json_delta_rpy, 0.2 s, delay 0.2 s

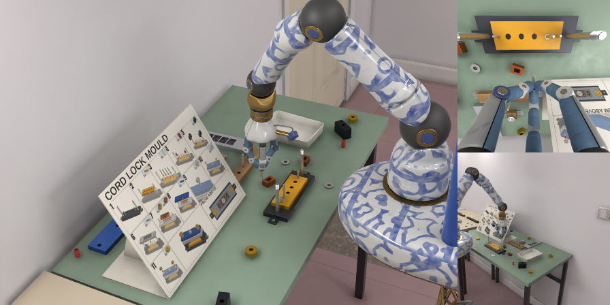R 482 -23 97, 1 3 -100, 49 87 4, 2, tips 0 -8 146, 8 4 146, -8 5 146. Base. Camera -198 1341 1209, 41 -71 -57, -88 -46 -5

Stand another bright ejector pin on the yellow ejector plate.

{"arm": {"position": {"x": -23.2, "y": 1.4, "z": 0.0}, "rotation": {"roll": -0.7, "pitch": -0.2, "yaw": 0.0}, "grip": 0.00}}
